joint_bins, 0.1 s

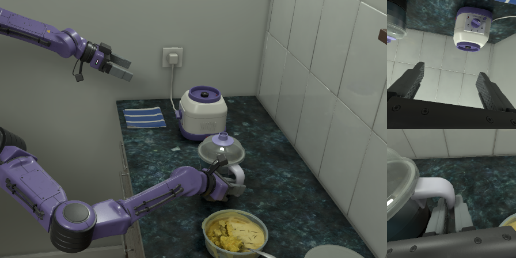R joints 134 110 43 94 37 29 29, 527 -689 995, 83 -37 -41, -41 -91 -1, 17. L joints 136 -7 50 75 -56 -11 34, 613 -204 1201, 60 -67 -44, 74 67 0, 94. Torso joints 761. Camera -552 -1147 1837, 75 44 -49, 53 -84 7

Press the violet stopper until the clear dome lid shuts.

127 128 129 127 130 127 127 1 128 128 128 128 128 128 128 255 128
